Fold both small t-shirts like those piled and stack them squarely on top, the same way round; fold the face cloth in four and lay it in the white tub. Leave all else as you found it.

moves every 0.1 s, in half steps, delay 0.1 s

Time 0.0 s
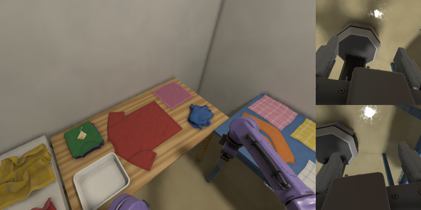C547 R574662323500600500559500581094e586601241 L483662262500600500559500581094e504622182

hold
B500500497
B501500491
B503500481
R502500501 B504500470
L501500503 B505500459
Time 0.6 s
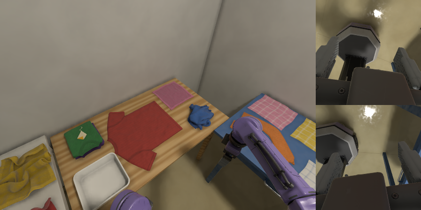C547 R580662324500600500562500578094e588601241 L486662266500600500562500578094e503622186

B506500450
R504500499 B508500442
L502500501 B509500435
B510499428
R502500501 B510499422
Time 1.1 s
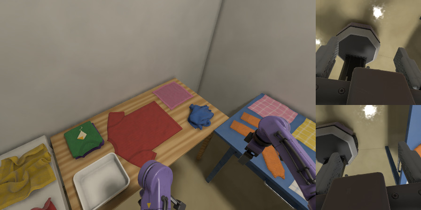C547 R608663324500600500577500564094e598601241 L503662287500600500577500564094e504622205

L504500501 B511499418
B511499415
B512499412
B512499411
B512499412
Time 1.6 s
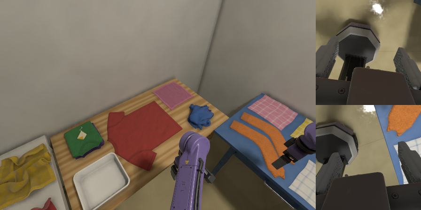C547 R642662316500600500591500541094e610601239 L532662308500600500591500541094e509622226

B511499413
B511499416
B511499420
B510499425
B509499431
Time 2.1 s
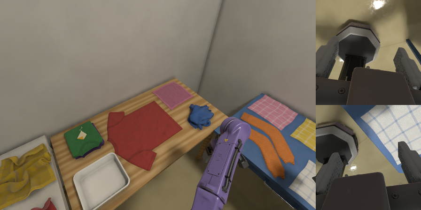C547 R679663295500600500599500510094e625601231 L572662322500600500599500510094e526622253

B508499438
L498498499 B507499446
B506499455
R497500501 B505500464
L496500499 B504500474
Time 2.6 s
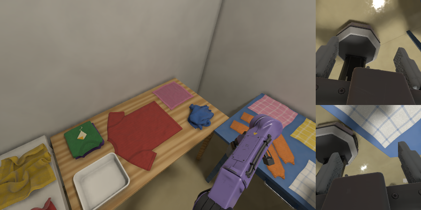C547 R696663278500600500600500492094e631601225 L595662324500600500600500492094e538622265

B502500484
R497498503 L496500501 B502500495
R497498501 B507500506
B518500518
L499502504 B532501530
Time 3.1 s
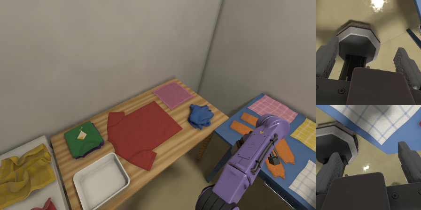C547 R698662278500600500600500490094e632601225 L598661325500600500600500490094e540622267

R497502510 L498504508 B544501541
B554502549
B561503555
R497500501 L496500501 B567504561
B570504562
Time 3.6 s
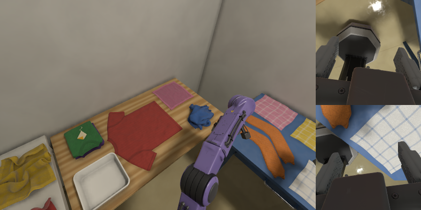C547 R681662327500600500600500508094e626601264 L575662356500600500600500508094e527622288

B572504562
B570504561
B566504559
B560503553
B552502545
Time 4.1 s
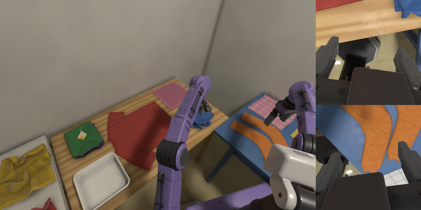C547 R651663380500600500596500529094e611601307 L541662386500600500596500529094e509621310

B541502536
R503498497 B529501527
L504496495 B517501514
R504496493 L506496495
hold
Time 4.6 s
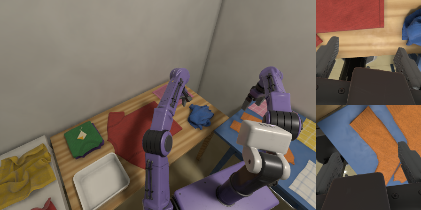C547 R636663399500600500593500536094e602601323 L526662396500600500593500536094e501622317

hold
hold
hold
hold
hold
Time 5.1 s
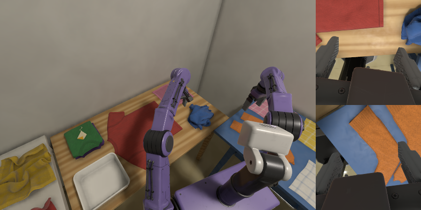C547 R637662398500600500593500536094e602601322 L527662396500600500593500536094e501622317

hold
R500500500
hold
hold
hold
B502500504
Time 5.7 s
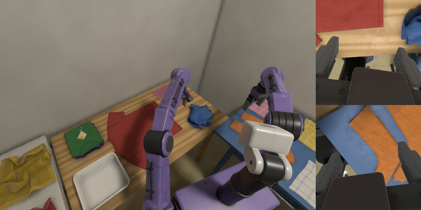C547 R637662398500600500593500536094e602601322 L527662396500600500593500536094e501622317

B509500516
B520501535
R494500505 L493502502 B531501552
R489502507 B538502560
B540502562
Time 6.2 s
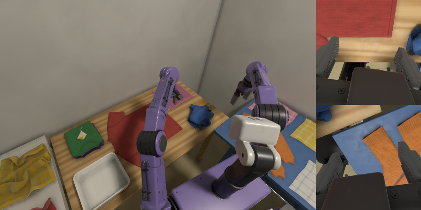C547 R615662417500600500588500548094e591601336 L506662399500600500588500548094e491621318

B537502561
B530501550
B520500534
hold
R509498497 L508498500
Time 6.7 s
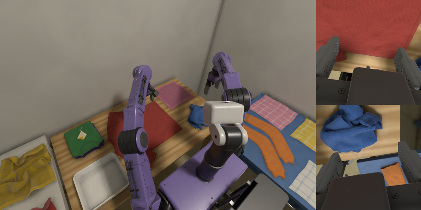C547 R586663434501600500580500561094e574601351 L481662401500600500580500561094e478621318

hold
hold
L496502501
hold
hold
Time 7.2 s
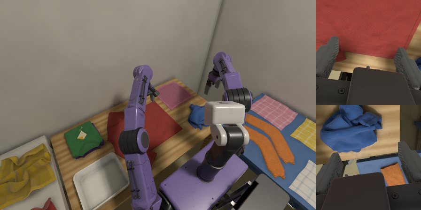C547 R587662434500600500580500561094e575601351 L482662401500600500580500561094e479622318

hold
hold
hold
R500498500
R500490500e500492500 L500490500e500492500
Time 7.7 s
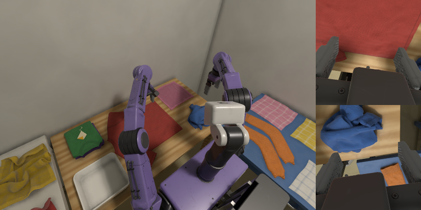C547 R587662434500600500579500561094e575601351 L482662401500600500579500561094e479622318

R500476500e500478500 L500476500e500478500
R500460500e500460500 L500458500e500460500
R501444498e500448500 L501444498e502450501
R501434498e503444499 L501434498e503446503
R500436500e503444499 L500436500e503446503
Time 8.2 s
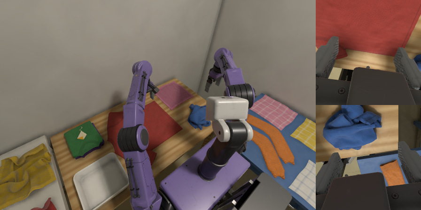C547 R587656434500600500579500561094e575596351 L482655401500600500579500561094e479617318

R500442500e502444501 L500442500e502446501
R500444500e500446500 L500444500e502446501
R500446500e500446500 L500446500e500446500
R500444500e500446500 L500444500e500446500
R500448500e500446500 L500448500e498446499
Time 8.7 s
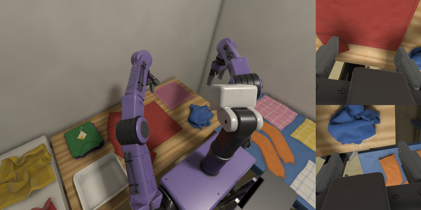C547 R587642434500600500579500561094e575583351 L482641401500600500579500561094e480603318

R500448500e500446500 L500448500e498446499
R500452500e498446499 L500452500e498446499
R500460500e496448501 L500460500e497444497
R501474498e497464501 L500474500e497460497
hold
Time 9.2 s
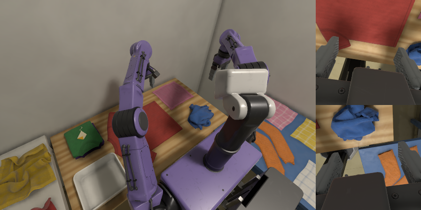C547 R587633434500600500579500561094e575572351 L482632401500600500580500561094e479592318

hold
hold
R494512505500496500497 L500508485500504500497
R491526508500490500494 L503520471500510500495
R488544511500486500500 L503532457500514500500
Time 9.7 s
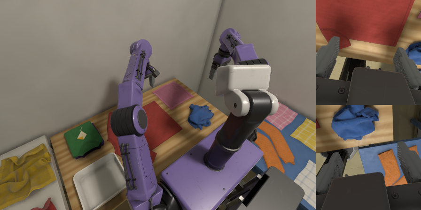C547 R587634434500600500578500562088e575571352 L482633399500600500581500559089e478590316

R485554514500482500500 L503538449500518500497
R483564516500478500500 L504544440500522500500
R480572517500476500495 L505550435500524500497
R481576515500474500500 L507554429500526500500
R479578514502472501497e491508529 L507558425500528500500
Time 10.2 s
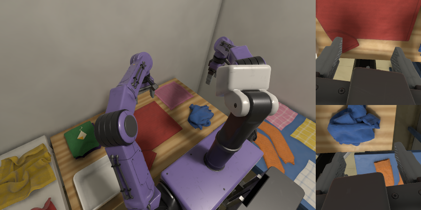C547 R583647438500600499568500573083e574572357 L483643387500600500589500546083e471583304

R479576512502470501500 L507562423498532499500e453488442
R480574511502468501497 L506566420498534499495e450496445
R482568505500466500500 L506568418498536499500
R483564501500464500500 L506568418500536500497
R480556490500462500500 L508568419500538500500
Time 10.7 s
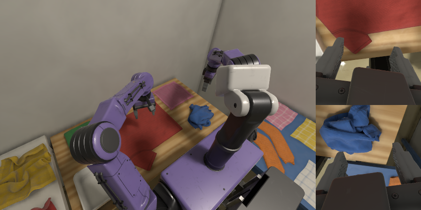C547 R579663439500600499549501587077e574574363 L484656371500600500597500524075e462581292

R472550481502460501495 L508568421498538499500
R458544466502460501500 L507568425498538499500
R441542455502460501497 L505568428498540499495e455520469
R426540442500460500500 L504566432500540500500
R416538432500460500497e476498463 L504564439500542500497
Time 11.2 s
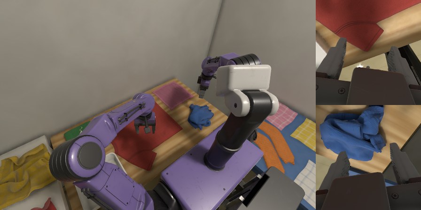C547 R570673433500600500523500597069e573574361 L485670355500600500600500496070e453584284

R411536429500460500500 L504560445500540500500
R410536426500460500500 L504556453498542499500
R412536427500460500500 L504554459498540499500
R417536430499460502495 L505552464500540500495
R427538438499460502500e483504482 L504552466500538500500
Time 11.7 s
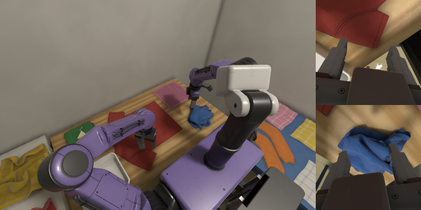C547 R552680418501600501494499600061e568574353 L486682346500600500594500467062e447589282

R437540447499460502497 L504552468500538500497
R451544456500462500500 L501554469500538500500e473532506
R461548463500464500497 L501556469500536500500e472532508
R469552465498466499500 L503554471500534500500
R473554465499468502497 L503552471500532500495
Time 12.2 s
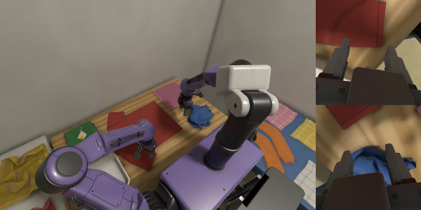C547 R542688409501600501470500595055e565575353 L486693340500600500584500445059e442594283

R478556464499470502500 L504550474500532500500
R481558465499472502500 L503550476500530500497
R483556466500474500500 L503546478500526500500
R485554468500476500495 L502542480500524500500
R488550471500478500500 L501536484500520500500e486524510
